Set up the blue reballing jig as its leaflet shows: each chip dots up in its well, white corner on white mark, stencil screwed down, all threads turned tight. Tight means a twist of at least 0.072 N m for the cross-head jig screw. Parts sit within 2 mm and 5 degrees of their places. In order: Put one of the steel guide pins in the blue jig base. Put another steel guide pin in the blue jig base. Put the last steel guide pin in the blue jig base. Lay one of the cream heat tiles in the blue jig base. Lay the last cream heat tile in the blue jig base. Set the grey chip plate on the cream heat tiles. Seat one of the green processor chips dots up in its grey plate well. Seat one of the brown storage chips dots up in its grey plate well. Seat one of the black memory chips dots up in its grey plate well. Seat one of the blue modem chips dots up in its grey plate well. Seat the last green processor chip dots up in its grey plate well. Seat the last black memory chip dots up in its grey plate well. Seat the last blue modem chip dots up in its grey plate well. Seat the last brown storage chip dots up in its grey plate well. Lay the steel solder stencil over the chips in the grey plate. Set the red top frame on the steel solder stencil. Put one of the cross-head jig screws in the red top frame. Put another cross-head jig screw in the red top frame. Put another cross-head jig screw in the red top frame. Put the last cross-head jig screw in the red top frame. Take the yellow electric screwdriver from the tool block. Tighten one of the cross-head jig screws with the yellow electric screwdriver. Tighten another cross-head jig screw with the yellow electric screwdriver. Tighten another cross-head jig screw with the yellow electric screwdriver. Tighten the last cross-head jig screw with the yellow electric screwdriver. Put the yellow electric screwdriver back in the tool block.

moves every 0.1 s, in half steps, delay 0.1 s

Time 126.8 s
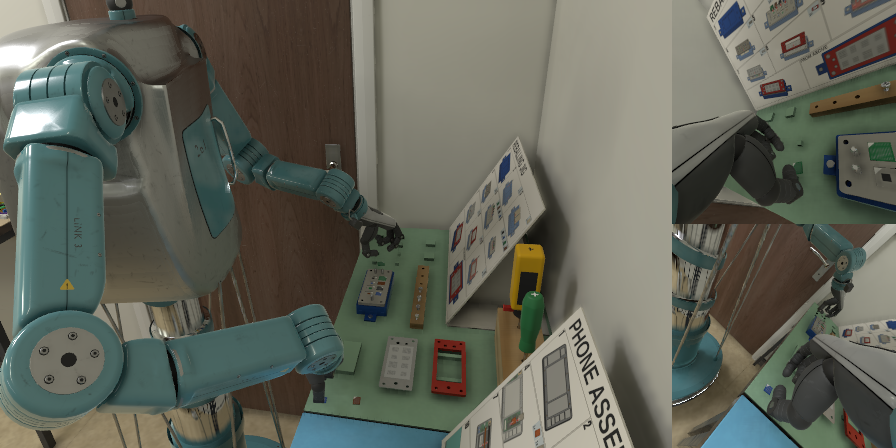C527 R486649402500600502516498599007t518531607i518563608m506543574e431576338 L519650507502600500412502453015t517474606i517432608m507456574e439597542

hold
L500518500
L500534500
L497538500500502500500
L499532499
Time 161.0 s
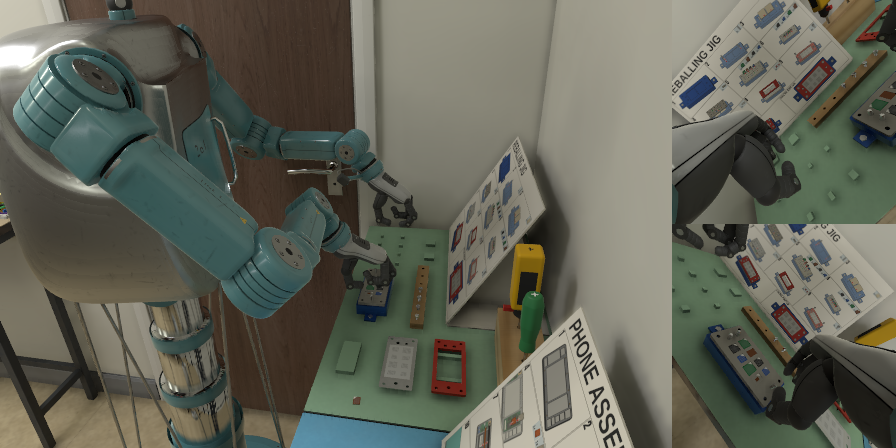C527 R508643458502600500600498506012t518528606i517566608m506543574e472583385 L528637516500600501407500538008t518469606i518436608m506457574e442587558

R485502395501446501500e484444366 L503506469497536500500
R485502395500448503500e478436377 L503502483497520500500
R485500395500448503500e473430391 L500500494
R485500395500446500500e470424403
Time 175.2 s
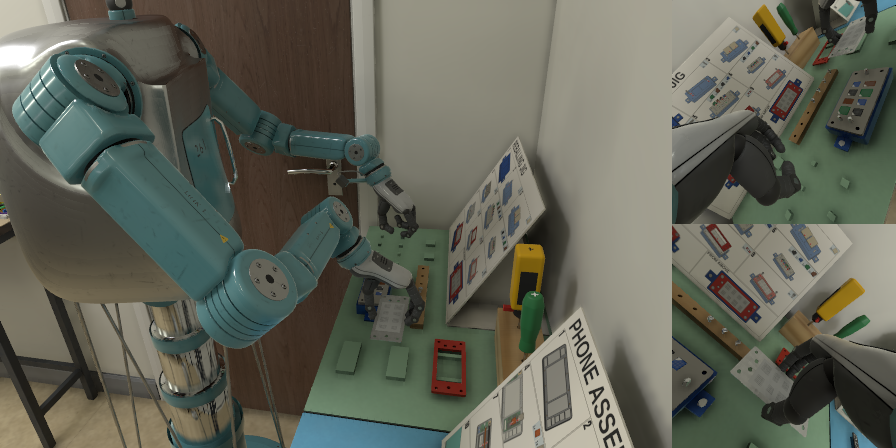C527 R517640439502600500597498477050t514512624i521577625m504577625e468583373 L529639509500600500422500562008t518469606i518436608m506457574e447584558

R488500612e512512605
R488500612e506506607
R489500608e501498602
R491500595e499490592
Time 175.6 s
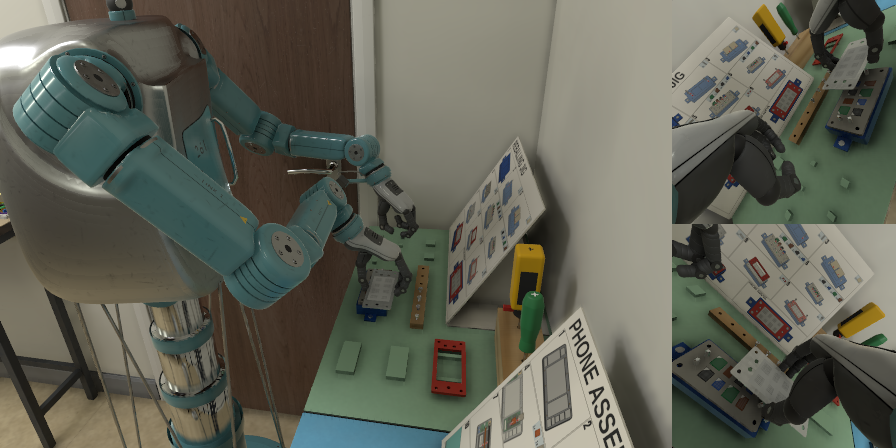C527 R515640463502600499597498477050t514512624i521577625m504577625e470586395 L529639509500600500422500562008t518469606i518436608m506457574e447585558

R493506567e505484566
R496518533e506488534
R499522510
hold
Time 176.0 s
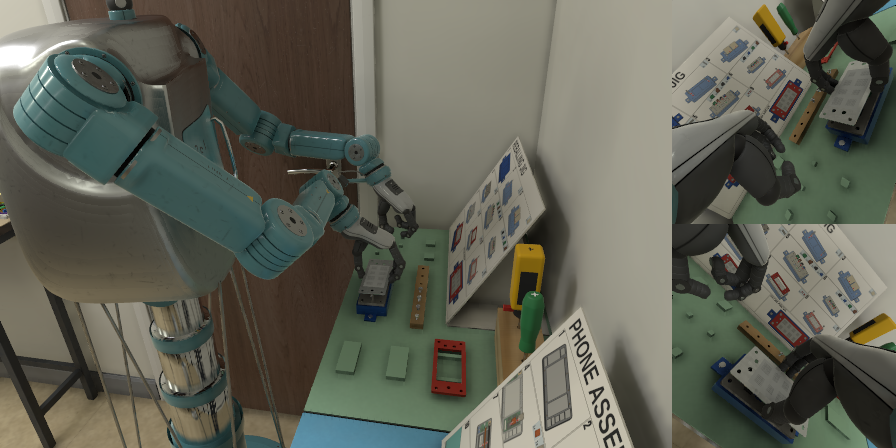C527 R514642475502600499597498477050t514512624i521577625m504577625e471583410 L529639509500600500422500562008t518469606i518436608m506457574e447585558

hold
hold
R500502500497498503500
R499502499497496506500
hold
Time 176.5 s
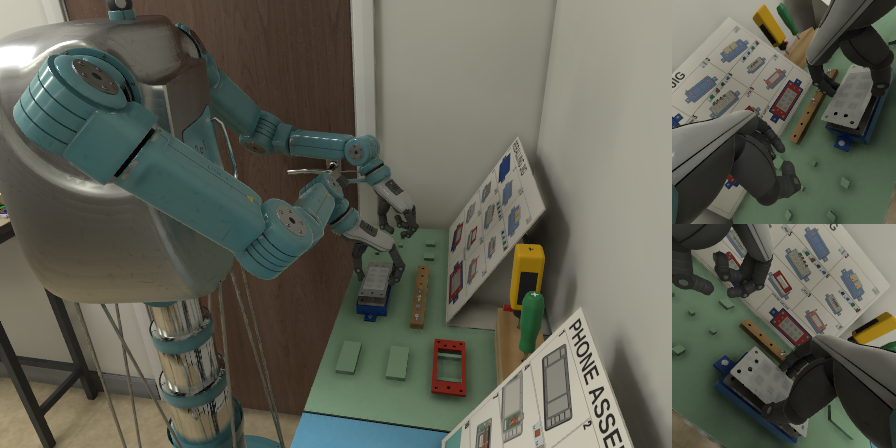C527 R514644475501600499597498477050t514512624i521577625m504577625e471583410 L529639509500600500422500562008t518469606i518436608m506457574e447585558

hold
R500500500
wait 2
R500502500
R500504500
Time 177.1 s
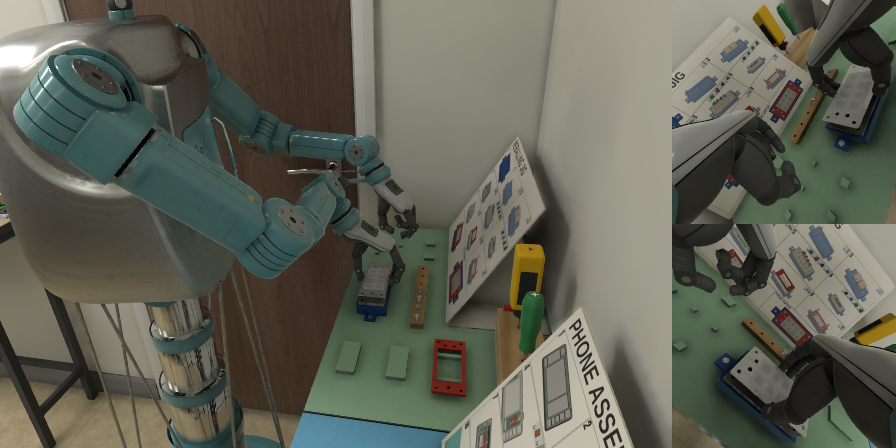C527 R514644475500600498598500479050t514512624i521577625m504577625e471583410 L529639509500600500422500562008t518469606i518436608m506457574e447585558

R500508500
R500508500
R500506500
hold
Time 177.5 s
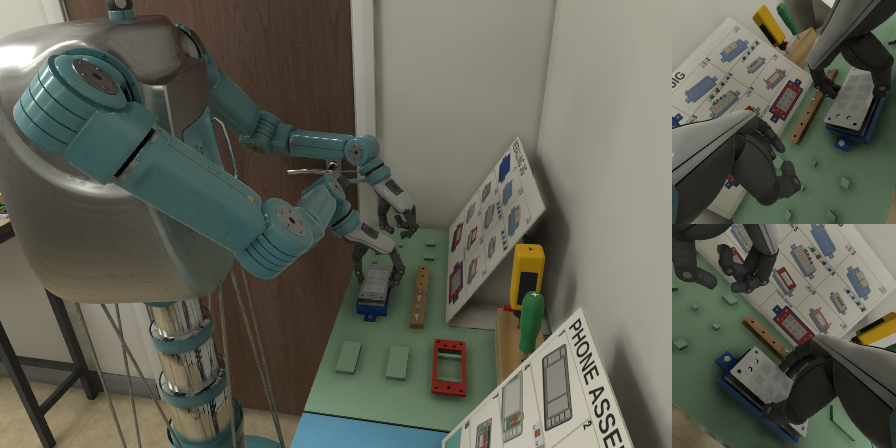C527 R514645475500600498598500479050t514512624i521577625m504577625e471584411 L529639509500600500422500562008t518469606i518436608m506457574e447585558

hold
hold
R500504500t502523494i500488498m500493499
R500510500t499484503i500513503m500506502
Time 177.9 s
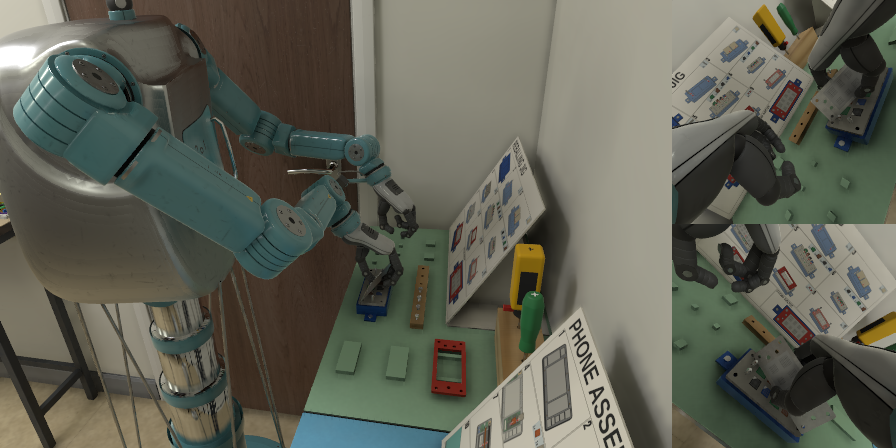C527 R514645475500600498598500479011t516538620i521561622m504567623e471584411 L529639509500600500422500562008t518469606i518436608m506457574e447585558

Rt499478505
R500504500t499480505i500514503m500507502
Rt500489502i500511502
R500502500t500492501i501508501
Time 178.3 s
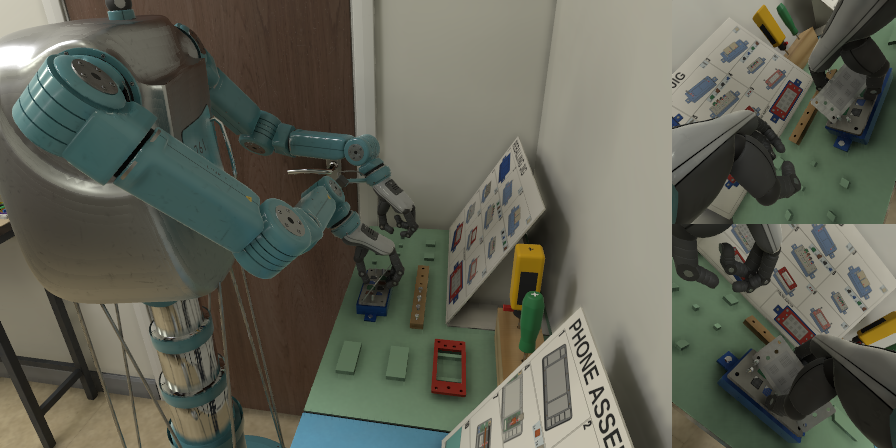C527 R514646475500600499598500479036t515522624i521573625m504574625e470584411 L529639509500600500422500562008t518469606i518436608m506457574e447585558

Ri500501500
Ri500497500
Rt500501500
Ri500497500
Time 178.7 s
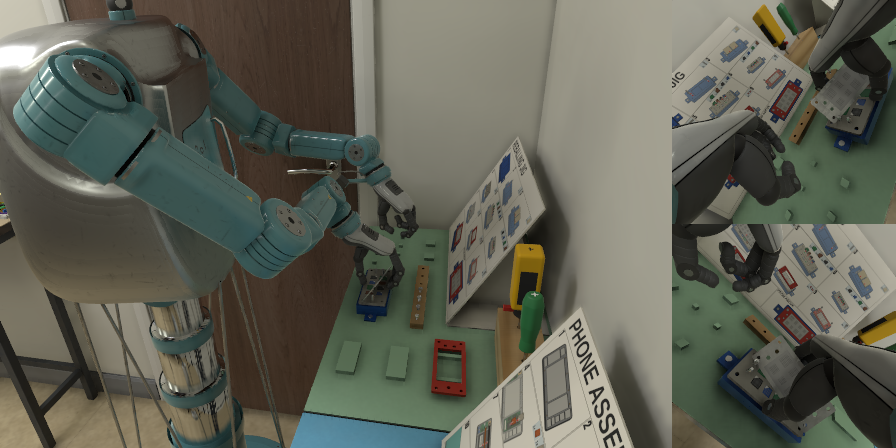C527 R514646475500600498598500479044t515516625i521576626m504575625e470584411 L529639509500600500422500562008t518469606i518436608m506457574e447585558

Rt500503500
Rt500498499i500503499m500504500 L500496500
R500500500t500490499i500510499m500510500 L500484500
Rt500483499i500517499m500514500 L500476506500494500500
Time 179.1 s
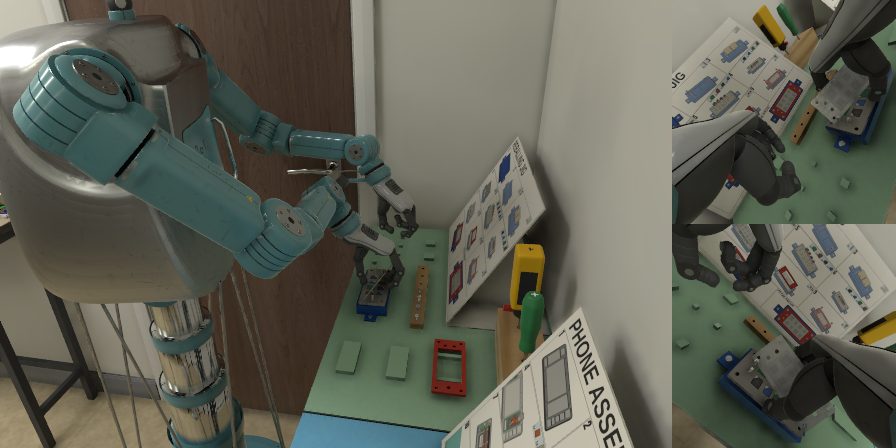C527 R514646475500600498598500479045t515517624i521577625m504577625e470584411 L529638509500600500422500562008t518469606i518436608m506457574e447585558

Rt500489500i500511500m500510500 L499482516500482500500
L497492528500468500500
L496498544500452500500
Rt500501500i500499500 L497500554500442500500
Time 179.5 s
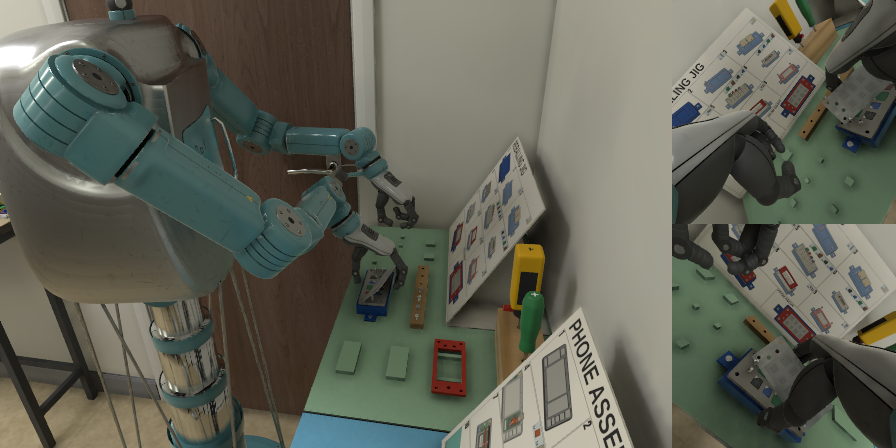C527 R514646475500600498598500479071t515503624i521590625m504589626e470584411 L529635513500600500412500548008t518469606i518436608m506457574e445584559

L497500557500438500500
R500494500 L496500552500440500500
R503478497 L496502541500454500500
R507466487e521486479 L497502525500470500500
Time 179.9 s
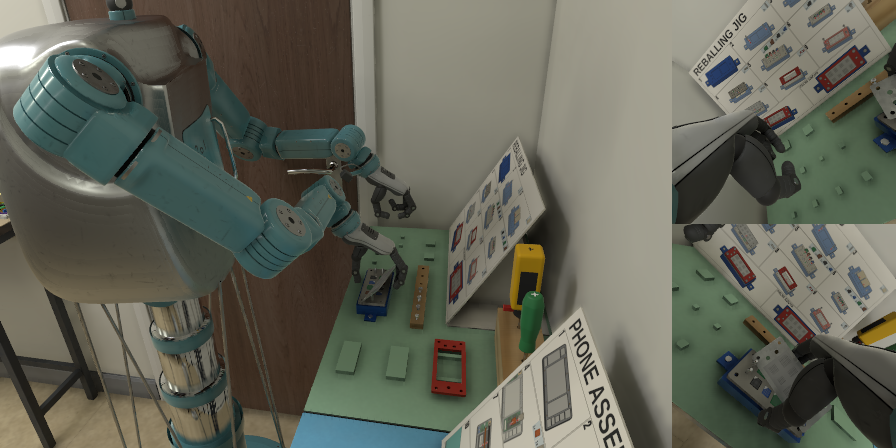C527 R514645475500600498598500479070t515504624i521589625m504589626e470584411 L528635525500600499400500507008t518469606i518436608m506457574e438588559

R517470460e524486456 L500500511
R529482433e519490435
R541492413e515492419
R545498404501500499500e511492412
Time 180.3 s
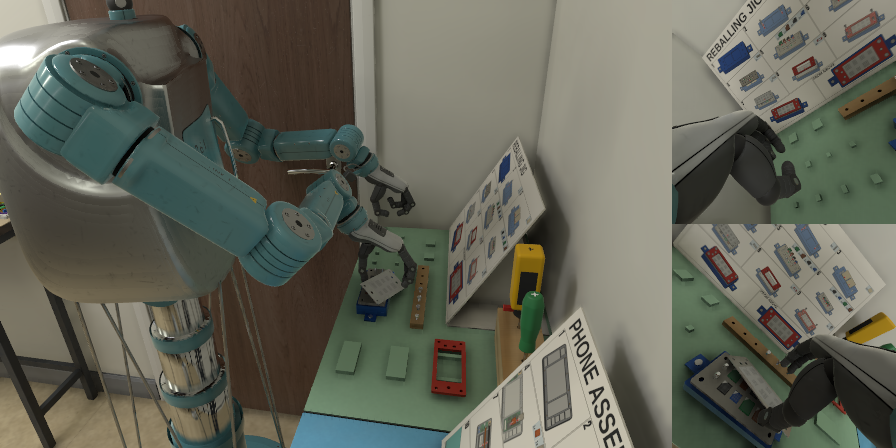C527 R518640465500600499598500479070t515504624i521589625m504589626e474582402 L528635527501600499400501498008t518469606i518436608m506457574e437589558

R546500399e507488411 L500500500500498500500
R546500399500502500500e502484415
R546502399501502501500e500482421
R546500399e495480425
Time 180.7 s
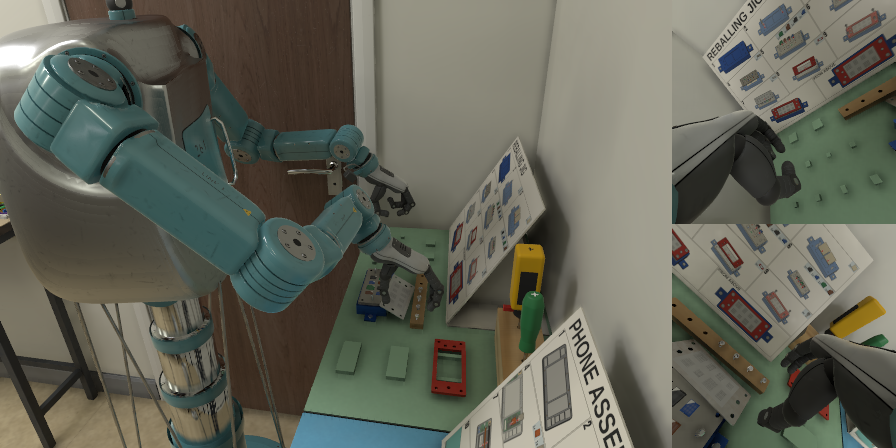C527 R528640444500600499598500478070t515504624i521589625m504589626e476579384 L528635527501600499400501497008t518469606i518436608m506457574e437589557

R546500399e494478429
R545500404e493478436
R539504412e491482449
R532510431501502499500e491488463
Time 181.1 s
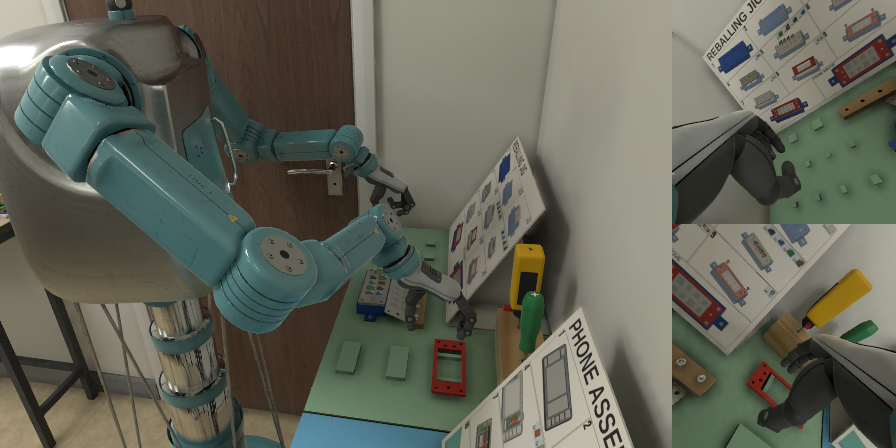C527 R537640423500600500598500478070t515504624i521589625m504589625e474575369 L528635527501600499400501497008t518469606i518436608m506457574e437589557

R517524460
R506530486
hold
R500506500
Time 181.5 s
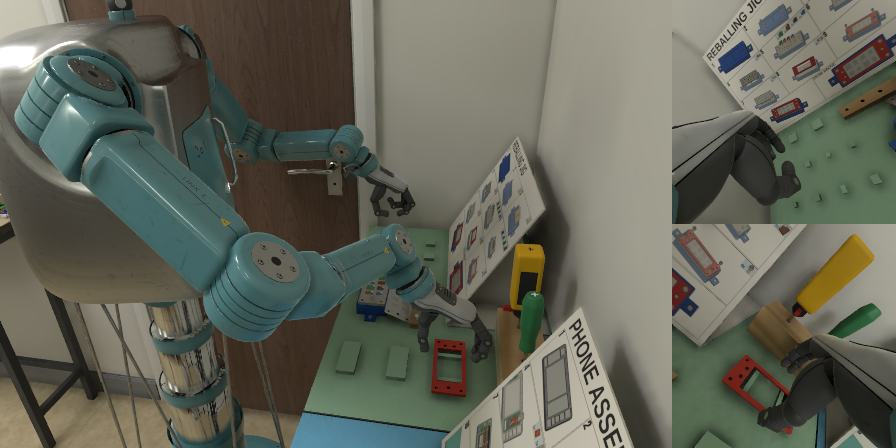C527 R540644415500600501597500477070t515504624i521589625m504589625e473574365 L528635527501600499400501497008t518469606i518436608m506457574e437590557

hold
hold
R500516503t500501500i500499500m500499500
R500532503
R501538501
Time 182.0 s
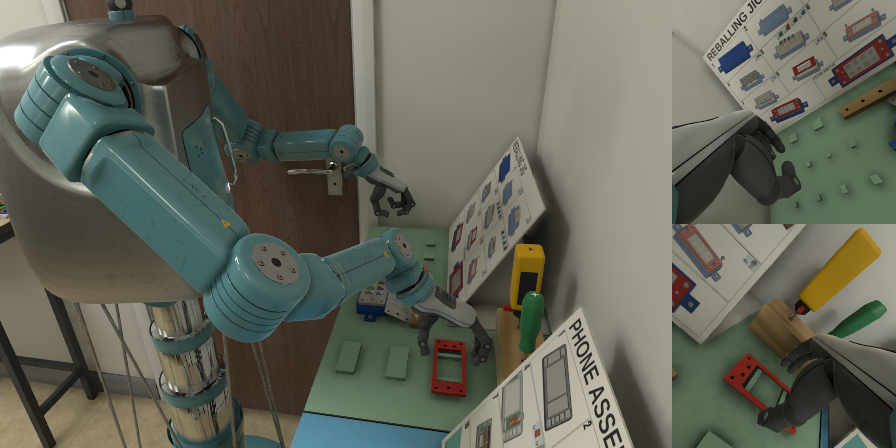C527 R540647416500600500597500477069t515505624i521589625m504589626e473575366 L528635527501600499400501497008t518469606i518436608m506457574e437589557

R500532500
R499518501
R500506500
hold
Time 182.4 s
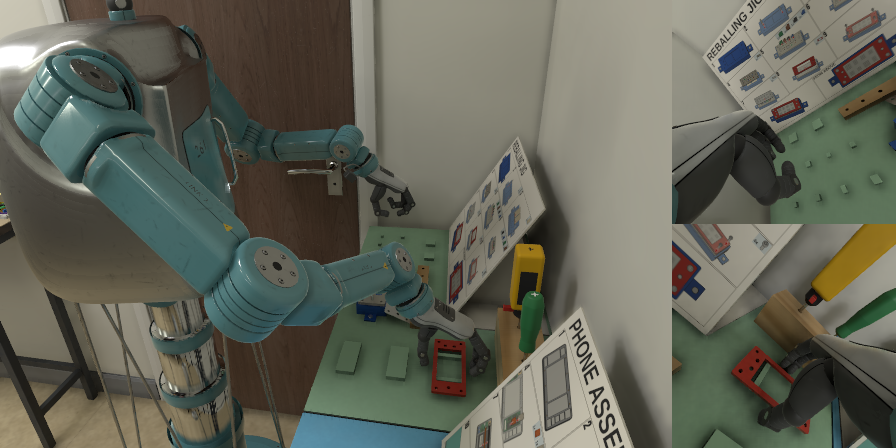C527 R540652416500600500597500477068t515505624i521588625m504588626e472577368 L528635527501600499400501497008t518469606i518436608m506457574e437590557

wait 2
Rt500507500i500493500m500494499
Rt500512500i500488500m500489499
Rt500513500i500488500m500488500
Rt500503500i500498500m500500501
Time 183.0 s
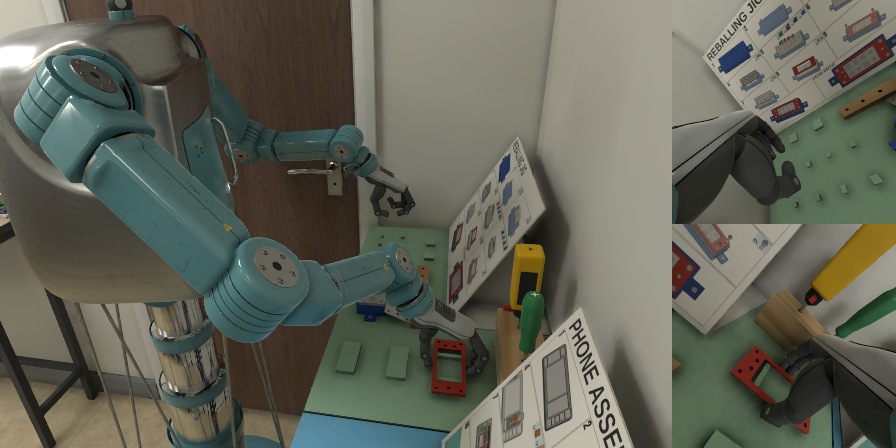C527 R540652416501600500597500477053t515512624i521580625m504581625e472577368 L528635527501600499400501497008t518469606i518436608m506457574e437590557

Rt500509500i500496500m500500499
Rt501518498i500491499m500497499
R500492500t501520497i500488499m500495499
R500478500t502520497i499486498m500492499
R493458504i499485498m500491499
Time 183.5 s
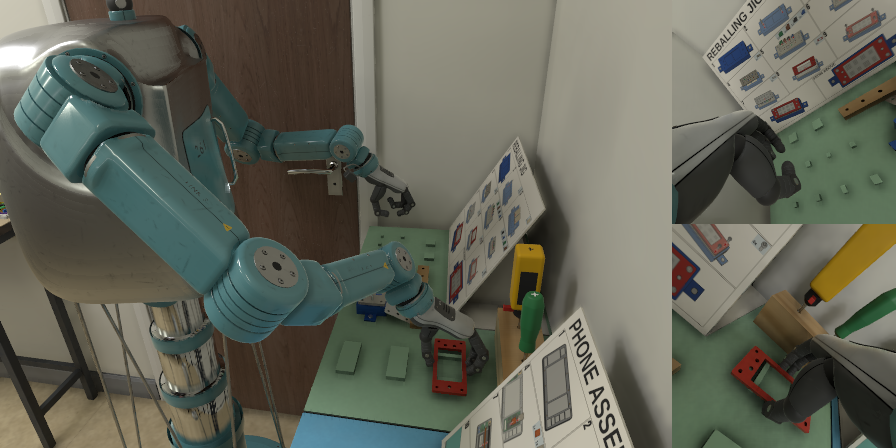C527 R540651416501600500597500477051t515515624i521580625m504581625e472577368 L528635527501600499400501497008t518469606i518436608m506457574e437590557

R479442516e506480480
R459446530
R435468546
R427488563499500501500
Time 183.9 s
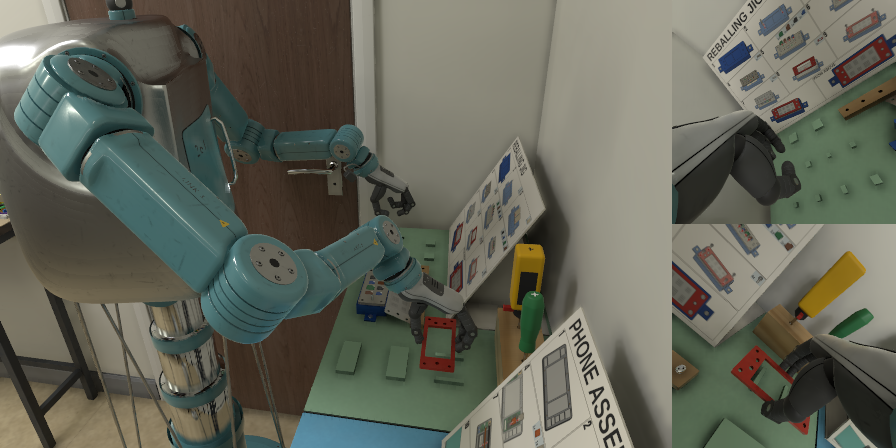C527 R534641420501600501597499477051t516514625i521580625m504580625e472574365 L528635527501600499400501497008t518469606i518436608m506457574e437589557

R433496580
R447500591t500520496m501493498e507524561
R460502598e513520575
R471500601e512518585
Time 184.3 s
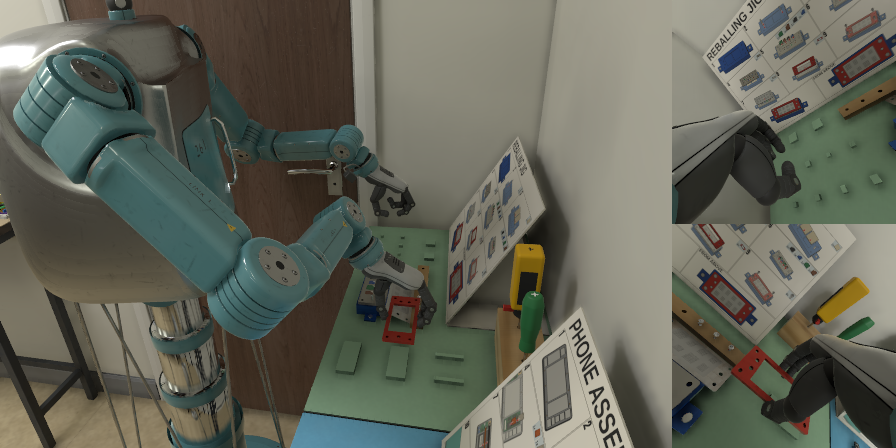C527 R521640437500600500597500477051t515514624i521579625m504580625e472579372 L528635527500600499400500497008t518469606i518436608m506457574e437589557

R477498603e508516592
R477500603e502510595
R477500603e499506598
R479500595e495502591
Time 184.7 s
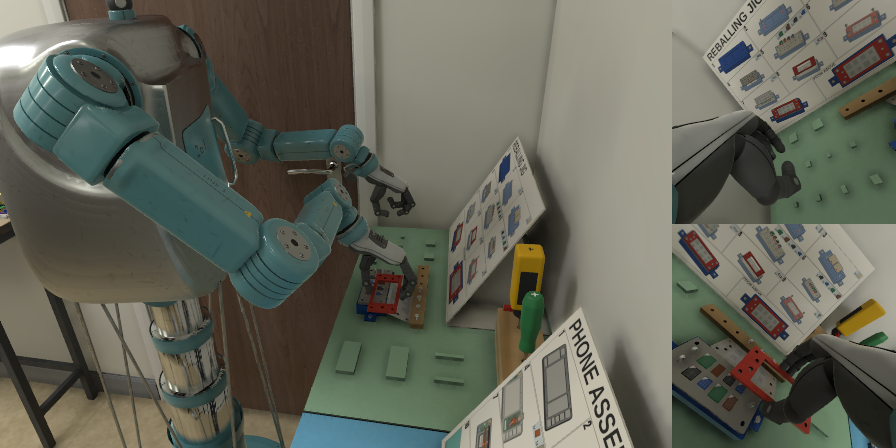C527 R516640459500600500597500477051t515514624i521579625m504580625e474583391 L528635527501600499400501497008t518469606i518436608m506457574e437589557

R484500582e493500578
R488506558e492498557 L500500500
R495516528
R497518509
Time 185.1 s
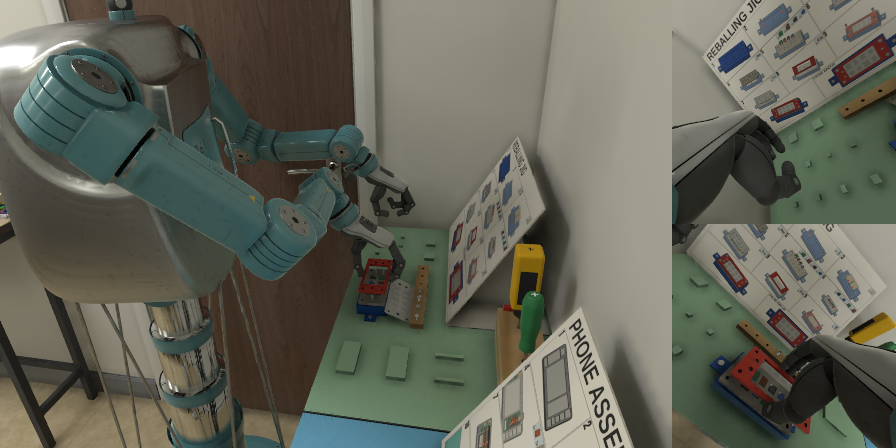C527 R513641474500600500597500477051t515514624i521579625m504580625e472583408 L528635527501600499400501497008t518469606i518436608m506457574e437590557

hold
hold
hold
R500502500
R503504500500502500500
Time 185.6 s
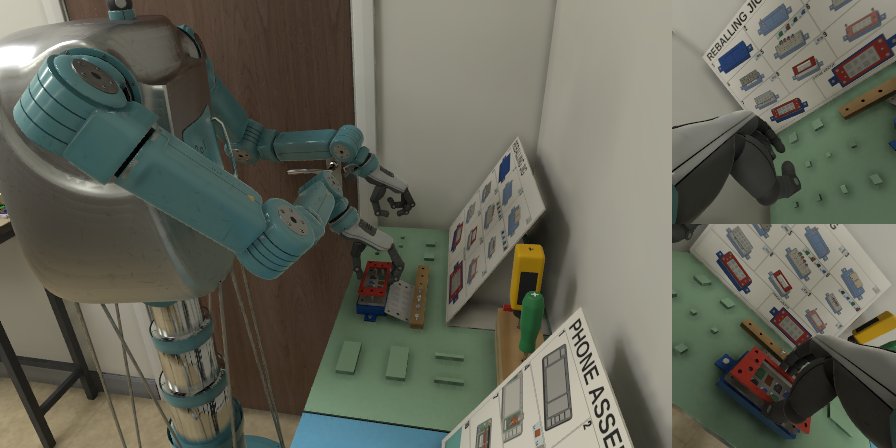C527 R513643475500600500597500477051t515514624i521579625m504580625e472583410 L528635527501600499400501497008t518469606i518436608m506457574e437589557

hold
R500502500
R500506500
R500508500
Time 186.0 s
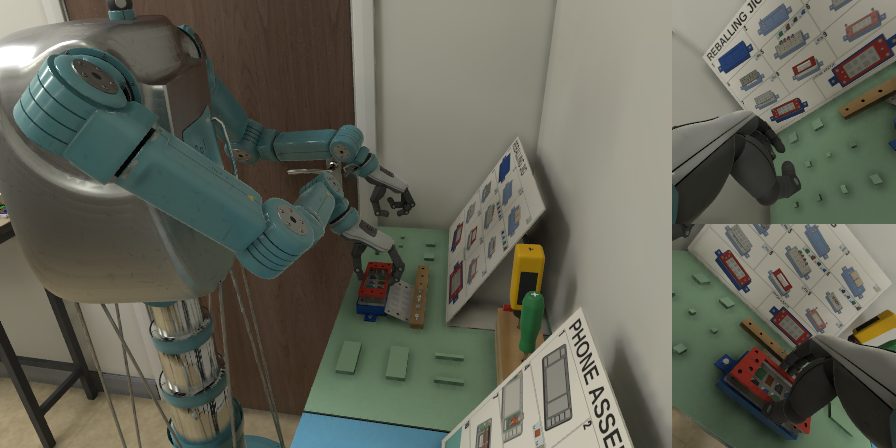C527 R513643475500600500597500476051t515514624i521579625m504580625e471583410 L528635527501600499400501497008t518469606i518436608m506457574e437589557

R500506500
hold
hold
Rt502521497m500493499
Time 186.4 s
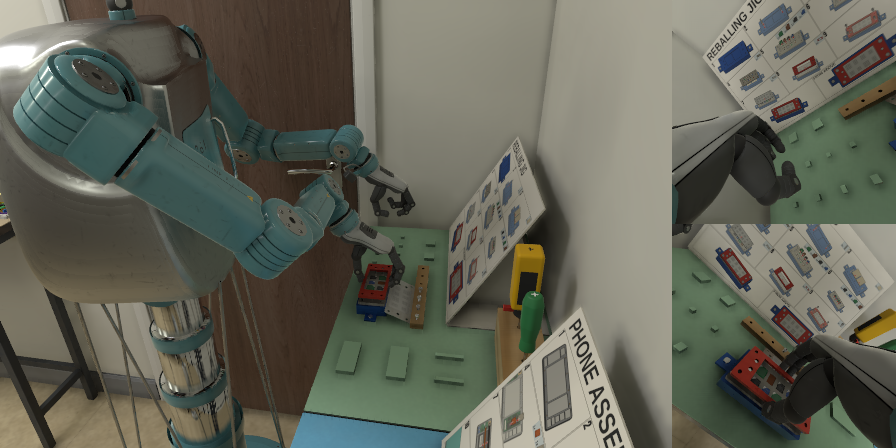C527 R513645475500600500597500476051t515514624i521579625m504580625e471584410 L528635527501600499400501497008t518469606i518436608m506457574e437589557

hold
hold
R500506500
R500512500
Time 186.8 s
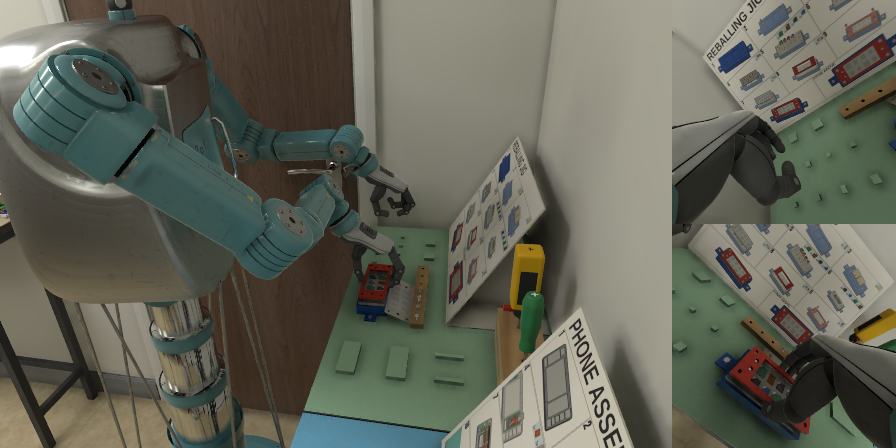C527 R513645475500600500597500476051t515514624i521579625m504580625e471584410 L528635527501600499400501497008t518469606i518436608m506457574e437589557

R499510501
hold
R500500500
hold
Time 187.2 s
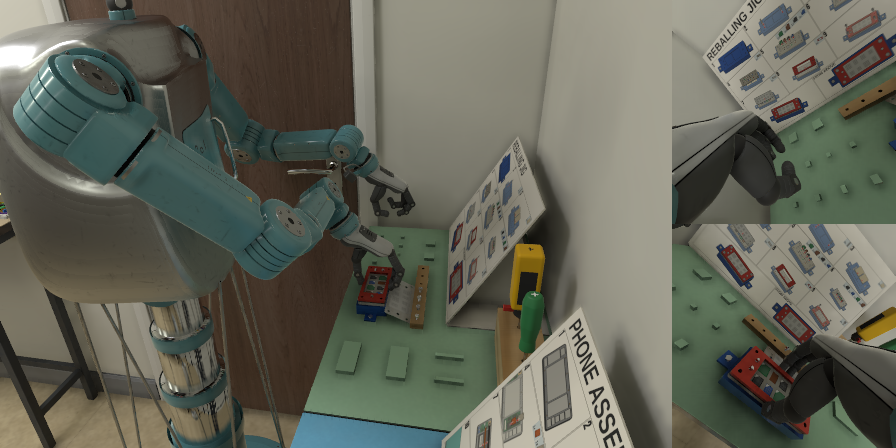C527 R513646475500600500597500476051t515514624i521579625m504580625e470584411 L528635527501600499400501497008t518469606i518436608m506457574e437589557

hold
hold
R500488500
R500476500
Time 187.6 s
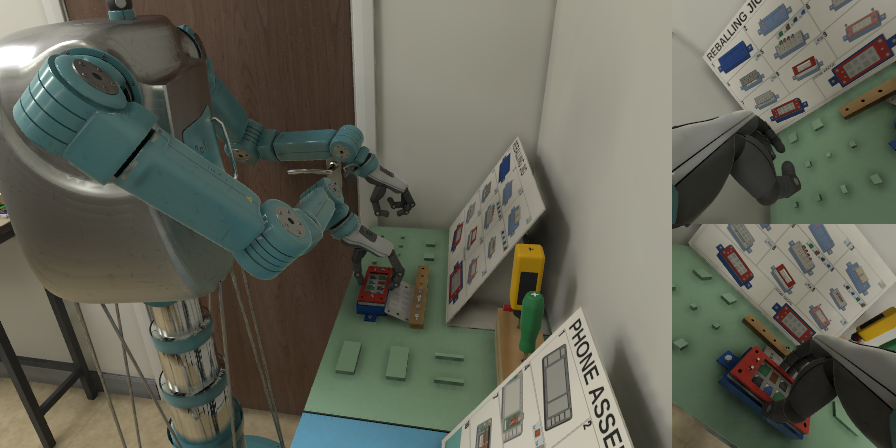C527 R513646475500600500597500476051t515514624i521579625m504580625e470584411 L528635527501600499400501497008t518469606i518436608m506457574e437589557

R503468494
R504468484
R510478456
R515492428e514498426
